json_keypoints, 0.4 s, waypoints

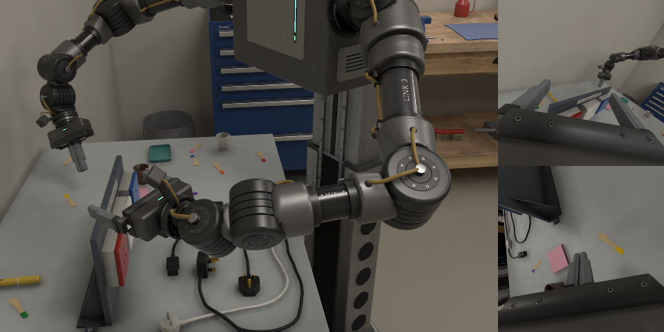R 514 -360 89, 2 64 -77, 76 -51 -41, 0. L 588 181 287, 28 -96 -7, -95 -29 11, 110. Base. Camera 847 971 753, -49 -74 -46, -83 56 -2
{"right": {"points": [511.9, -436.6, 181.5, 506.1, -355.0, 93.1, 521.5, -365.5, 84.8]}, "left": {"points": [554.6, 295.6, 295.3, 526.5, 162.1, 293.6, 650.2, 199.5, 279.6]}, "base": [0.0, 0.0, 0.000]}

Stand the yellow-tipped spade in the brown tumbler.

{"right": {"points": [552.8, -441.8, 160.5, 525.5, -369.4, 64.5, 580.0, -381.6, 56.5]}, "left": {"points": [553.9, 295.2, 295.8, 525.8, 161.7, 294.0, 649.5, 199.1, 280.1]}}
